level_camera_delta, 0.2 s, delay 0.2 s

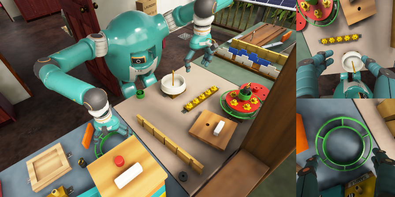R -199 591 374, 0 100 0, 100 0 6, 126, tips 0 -75 146, 12 74 147, -12 74 147. L 170 440 626, 0 100 0, -89 0 -45, 69, tips 0 48 146, 12 -38 147, -12 -38 147. Base. Camera 654, -7 70 71, 99 10 0

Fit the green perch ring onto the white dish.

R500500500 L591528505500500500473t500484500i500513500m500513500 B500500500
